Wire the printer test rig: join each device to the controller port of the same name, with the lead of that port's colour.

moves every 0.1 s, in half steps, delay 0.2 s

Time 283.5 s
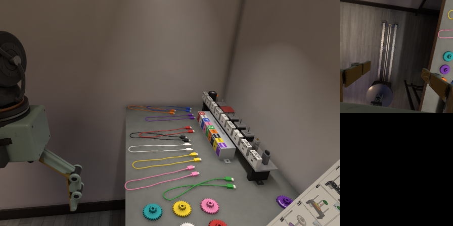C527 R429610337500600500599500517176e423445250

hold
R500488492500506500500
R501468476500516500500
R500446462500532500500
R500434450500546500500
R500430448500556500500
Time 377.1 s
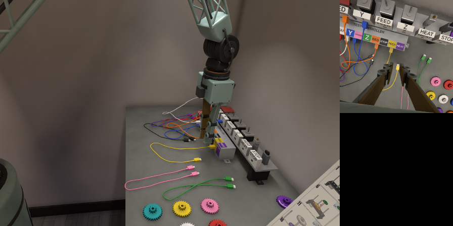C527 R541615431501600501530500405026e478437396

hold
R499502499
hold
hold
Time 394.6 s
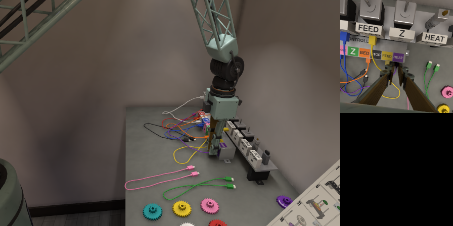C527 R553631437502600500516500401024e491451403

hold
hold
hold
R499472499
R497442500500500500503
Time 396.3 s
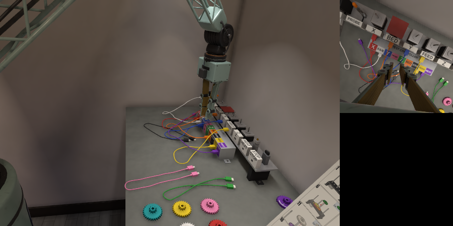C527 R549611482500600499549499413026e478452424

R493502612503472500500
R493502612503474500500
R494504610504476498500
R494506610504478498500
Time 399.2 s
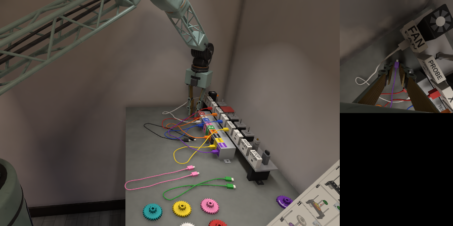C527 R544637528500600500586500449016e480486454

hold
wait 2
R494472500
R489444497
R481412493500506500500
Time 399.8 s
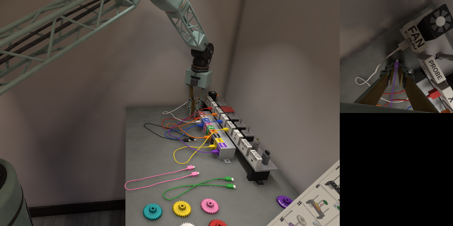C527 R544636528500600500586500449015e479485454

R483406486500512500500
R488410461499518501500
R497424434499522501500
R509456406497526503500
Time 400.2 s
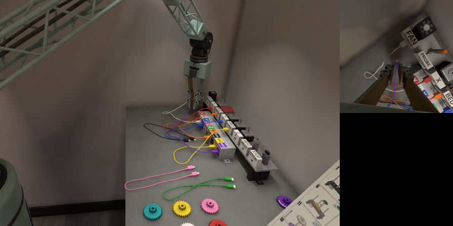C527 R540619526501600501583500444015e473470448

R520480392497528503500
R525498386497530503500
R527500385499532501500
R525500386499534501500
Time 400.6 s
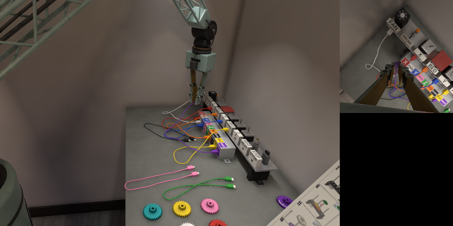C527 R543611507501600501571500429015e474458435

R524500388497534500500
R524500388497532500500
R525500386497532500500
R525500386497532500500
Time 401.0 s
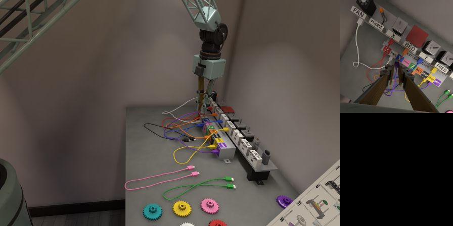C527 R548611481501600502550501413015e478450421

R525500386497530500500
R524500388497528500500
R527502388497526500500
R530506388496522502500
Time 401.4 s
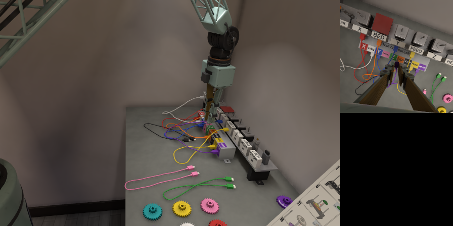C527 R553611460502600502532502405015e481445408

R533508390494518500500
R537518397496512499500
R540520406
R541520423
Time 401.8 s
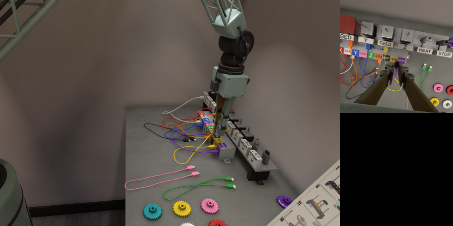C527 R560613435501600502517501401015e486443396

R538514442
R533508471
R527502492
R516500504
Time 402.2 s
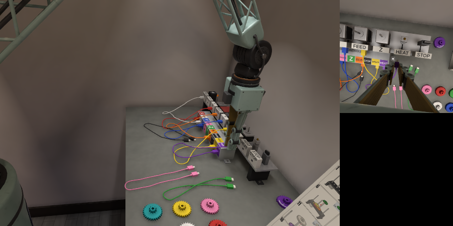C527 R568616422501600501516501401015e492446390

hold
R500500500
hold
hold
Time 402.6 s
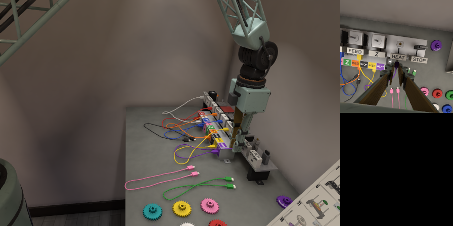C527 R570616423502600500516500401015e492447390

hold
R503500500
R504500501
R509502503
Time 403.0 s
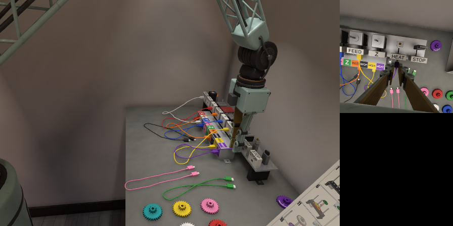C527 R570616423502600500516500401015e492447390

R511502503
R513500501
R517498502
R521500504
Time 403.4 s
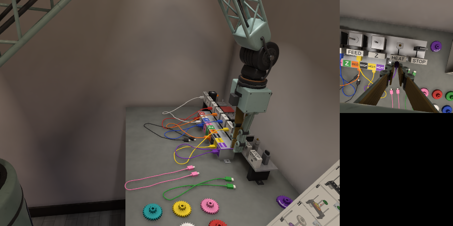C527 R571616423501600500516500401015e494448391

R526500505501500496500
hold
R526500505
hold
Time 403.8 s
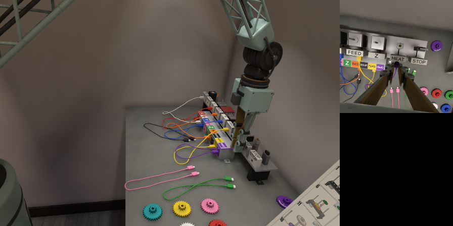C527 R571616423497600500517500401015e495450391

hold
R511500503
R497500500
R496500499
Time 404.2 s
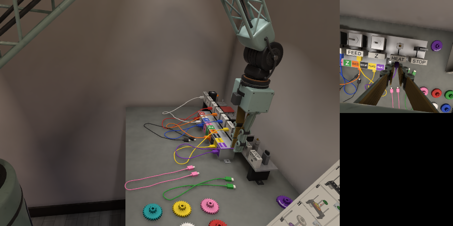C527 R571616423498600500516500401015e495449390

hold
hold
hold
hold
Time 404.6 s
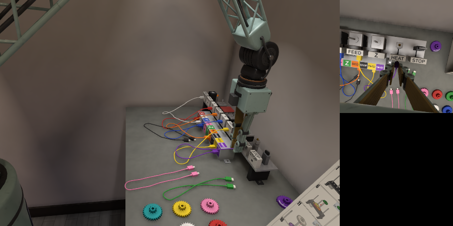C527 R571616422501600500516500401015e493447390

hold
R497500500
hold
R497502500
R500502500
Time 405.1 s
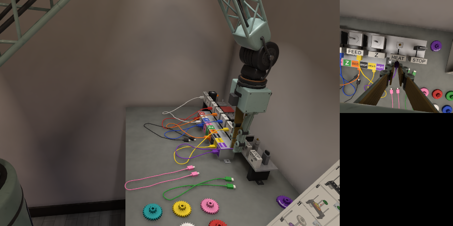C527 R570616423502600500516500401015e493447390

R504502501
R509500503
R507502501
hold
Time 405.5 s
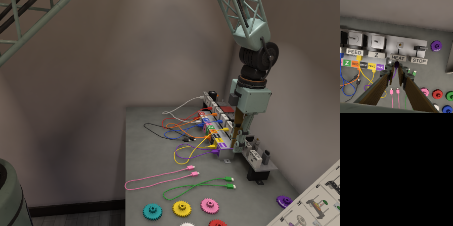C527 R571616423501600500516500401015e493448390

hold
R504500501
R507500501
R510500501
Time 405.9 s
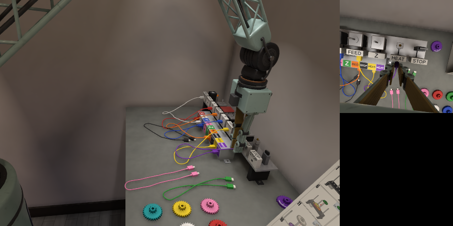C527 R571616423501600500516500401015e494448390

R513500501
hold
hold
R504500501
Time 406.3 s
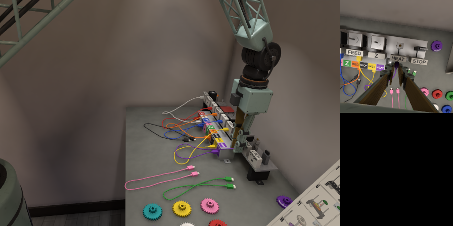C527 R571616423500600500516500401015e494449390

R496500499
R493498499501500493500
R494496500501500493500
hold
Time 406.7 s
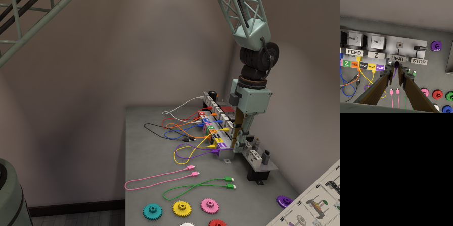C527 R571616423503600501516500401015e493447390

R503500500
R506500500
R508500500
R507500501
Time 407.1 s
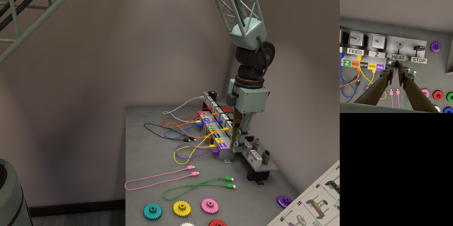C527 R571616423505600501516500401015e492446390

R508502500
R506502500
hold
R504502501
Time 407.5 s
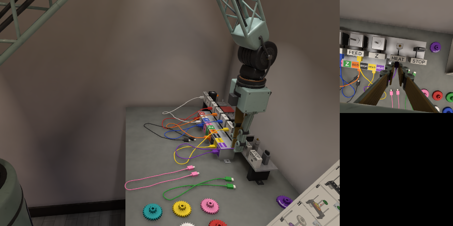C527 R572616423504600501517500401015e492447390

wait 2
R507502501
R510502501
R513502501
R514502502
R517502502
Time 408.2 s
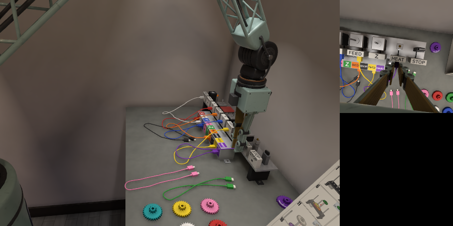C527 R572616423504600501517500401015e493447390

R517502502
R514502502
hold
hold
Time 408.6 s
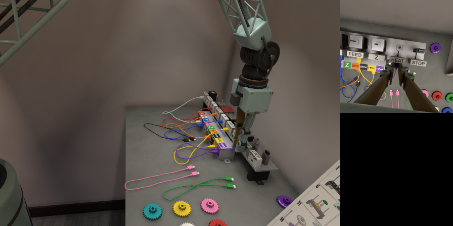C527 R573616423503600501517500401015e494448390

R516502504501500496500
R518502504
hold
hold
hold
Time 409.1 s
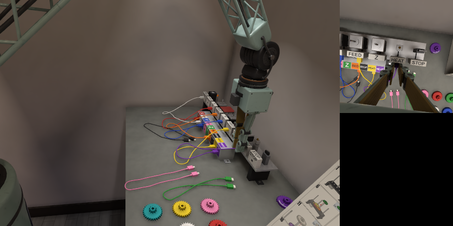C527 R573616423503600501517500401015e494448390

R507502501
R497502500
hold
R496500499
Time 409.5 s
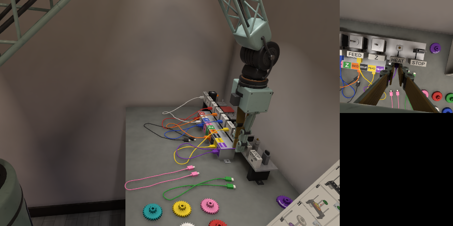C527 R573616423504600501517500401015e493447390

hold
hold
R499500499500500500510
R500500500499500501508
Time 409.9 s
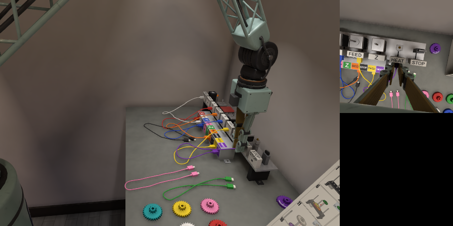C527 R573616423506600501516500401015e492447390

hold
hold
hold
hold
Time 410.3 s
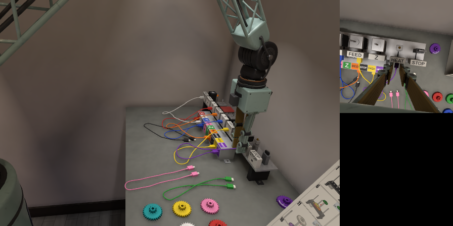C527 R573616423505600501517500401023e493447390

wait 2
R494484492500502500500
R488468480501506501503
R481470457500516503500
R479490438500526506500
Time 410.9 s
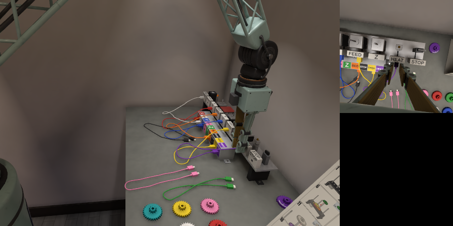C527 R571613421505600501515500401023e491445389

R479506433499528507500
R480504437499524507500
R485502455499516504500
R489502471499510504500
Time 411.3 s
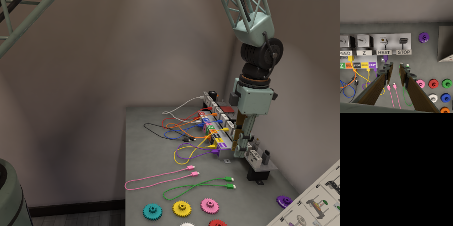C527 R567612409502600501497501400026e490441381

R495502485
R498502493
hold
hold
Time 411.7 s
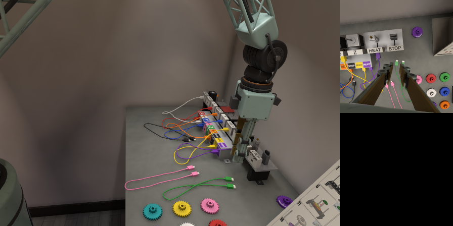C527 R566612404500600500493500400026e490441379

hold
R492522500500500500497
R480544500
R476570502
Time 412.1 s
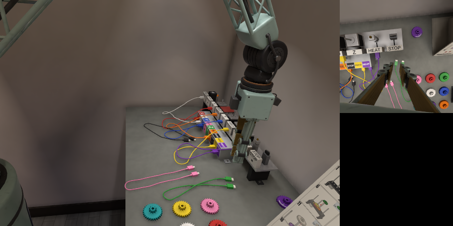C527 R565614404500600500493500400026e491441380

R476580502500498500500
R486580500
R494570500
R499548499
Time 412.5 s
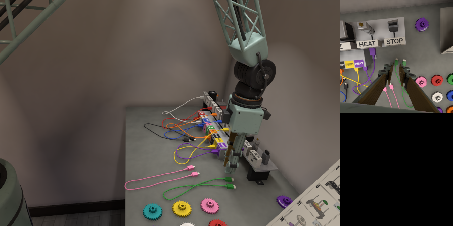C527 R561629405499600500494500400023e497448383

R500532500
R500514500
R500504500
hold
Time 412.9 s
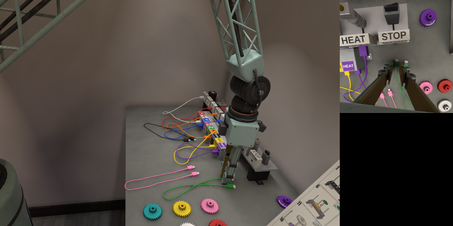C527 R561637405499600500494500400023e501453384

R500500500500500500477
hold
hold
hold
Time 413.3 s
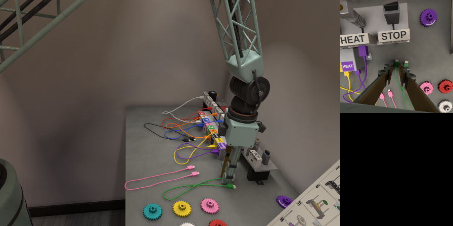C527 R561637405499600500494500400020e501453384

hold
hold
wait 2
R497472500
R494444500
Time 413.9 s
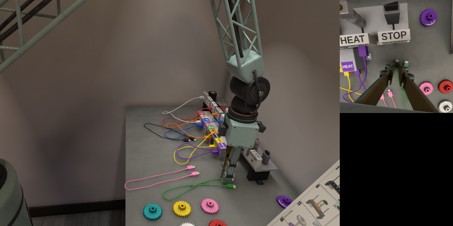C527 R561637405499600500494500400015e501453384

R492414500499496499500
R490408507500494500500
R484410532499492501500
R480424558499490501500
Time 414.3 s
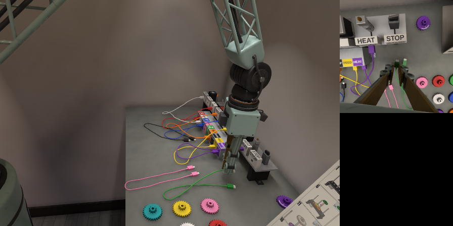C527 R559619406501600500496501400015e492443382

R477456585499488501500
R476482601500488500500
R476498610501488501500
R473502610501488501500
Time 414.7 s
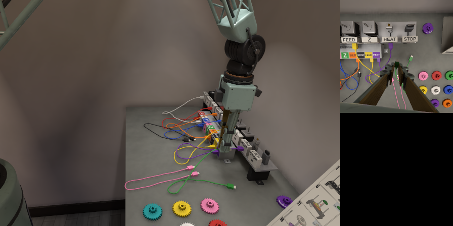C527 R554611423501600499504499400015e483438389

R474500608503488500500
R474500608504488498500
R474502608504490498500
R474506605503492500500
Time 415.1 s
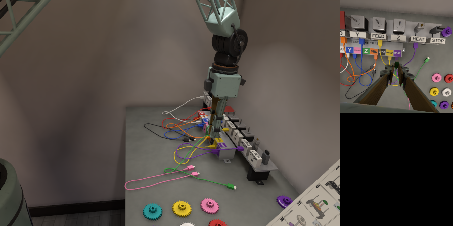C527 R549611445502600499513499401015e479440402

R477524597503494500500
R481544581
R488564550
R496570518
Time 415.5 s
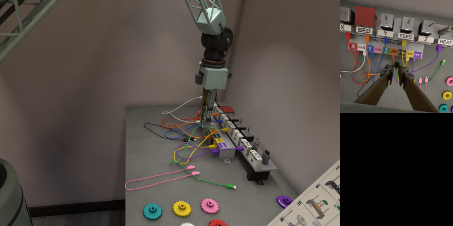C527 R544617464502600498516498401015e478446415

R500560500
R500544497
R500520506
R499508516
